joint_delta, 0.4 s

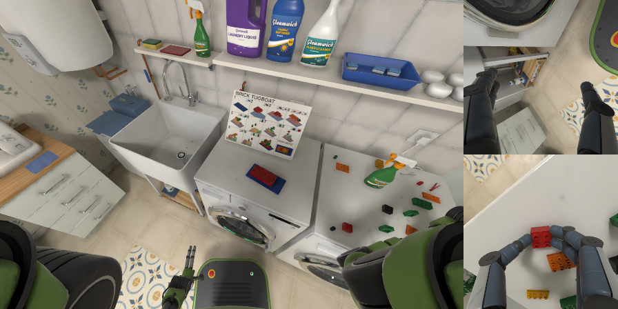R joints 71 23 90 -37 -95 -119, 189 -748 875, 0 1 -100, 78 62 1, 26, tips 0 -21 144, 12 22 146, -12 22 146. L joints -7 -34 73 -2 -34 8, 202 219 512, 72 0 -69, -69 0 -72, 126, tips 0 75 145, 12 -74 147, -12 -74 147. Torso joints 595. Base. Head 0 52. Camera 106 -2 1595, 62 0 -78, 0 -100 0

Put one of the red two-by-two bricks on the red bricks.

R500503509499490493484t500524490i500479492m500478492 B500500500
